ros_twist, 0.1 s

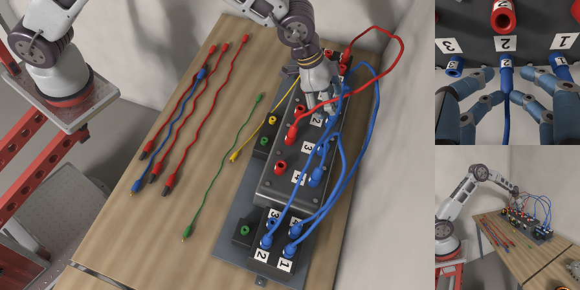R 630 -701 172, 16 -50 -85, 96 30 1, 32, tips 18 -24 147, 18 24 146, -18 9 144, -18 -12 145. Base. Camera 30 -827 852, 41 34 -85, 64 -77 1

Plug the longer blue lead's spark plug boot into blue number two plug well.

twist: {linear: {x: 0.007, y: -0.005, z: 0.042}, angular: {x: 0.00, y: 0.00, z: 0.00}}
gripper: {position: 0.032}
thumb: {thumb_x: 0.000, thumb_y: 0.000, thumb_z: 0.000}
index: {index_x: 0.000, index_y: 0.000, index_z: 0.000}
middle: {middle_x: 0.000, middle_y: 0.000, middle_z: 0.000}
ring: {ring_x: 0.000, ring_y: 0.000, ring_z: 0.000}
cmd_vel: {linear: {x: 0.000, y: 0.000}, angular: {z: 0.00}}
